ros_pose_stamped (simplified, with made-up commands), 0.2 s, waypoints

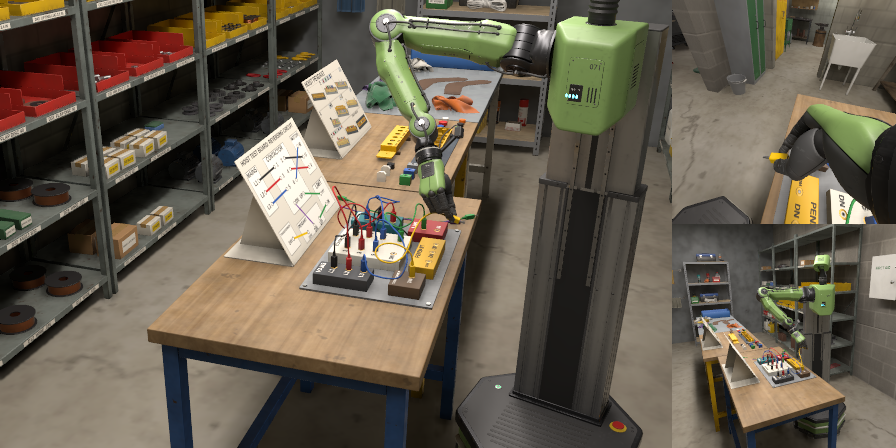R 329 -217 968, -16 42 -89, 97 22 -7, 1, tips 15 35 124, 16 59 125, 7 45 62, -10 43 56. Base. Camera 1927 441 1676, -78 -48 -40, -53 85 1
pose: {position: {x: 0.3286, y: -0.2172, z: 0.9675}, orientation: {x: -0.614, y: -0.754, z: -0.118, w: 0.201}}
gripper: {position: 0.0014}
thumb: {thumb_x: 0.0154, thumb_y: 0.0353, thumb_z: 0.1239}
index: {index_x: 0.0157, index_y: 0.0585, index_z: 0.1252}
middle: {middle_x: 0.0067, middle_y: 0.0449, middle_z: 0.0623}
ring: {ring_x: -0.0099, ring_y: 0.0430, ring_z: 0.0560}
base: {forward: 0.0000, left: 0.0000, turn_left: 0.000}

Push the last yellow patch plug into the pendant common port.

pose: {position: {x: 0.3281, y: -0.2177, z: 0.9670}, orientation: {x: -0.596, y: -0.776, z: -0.112, w: 0.174}}
gripper: {position: 0.0004}
thumb: {thumb_x: 0.0168, thumb_y: 0.0450, thumb_z: 0.1211}
index: {index_x: 0.0171, index_y: 0.0487, index_z: 0.1217}
middle: {middle_x: 0.0067, middle_y: 0.0450, middle_z: 0.0622}
